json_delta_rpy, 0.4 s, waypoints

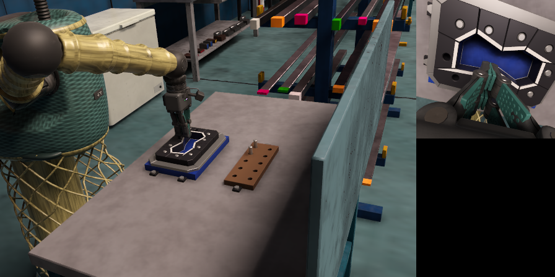R 559 -105 76, 3 0 -100, -15 -99 0, 0. Base. Camera 1035 -1237 687, -29 84 -47, 95 29 -8

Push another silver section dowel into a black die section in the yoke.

{"arm": {"position": {"x": 0.1, "y": -3.2, "z": -26.2}, "rotation": {"roll": -0.1, "pitch": 0.1, "yaw": -0.1}}}
